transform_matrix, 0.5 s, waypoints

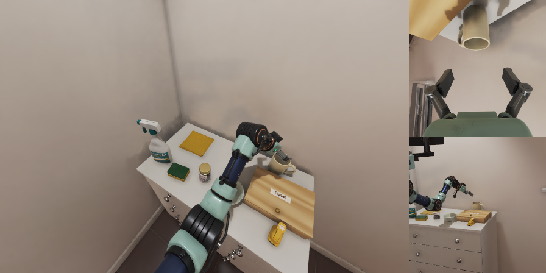R 685 248 182, 76 -11 -64, 14 99 0, 96. Base. Camera 238 72 632, 33 62 -71, 89 -47 0
matrix: -0.637 0.142 0.757 0.685 0.094 0.990 -0.107 0.248 -0.765 0.004 -0.644 0.182; gripper: 0.096
base: 0.000 0.000 0.000

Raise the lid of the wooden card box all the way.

matrix: -0.637 0.142 0.757 0.685 0.094 0.990 -0.107 0.248 -0.765 0.004 -0.644 0.154
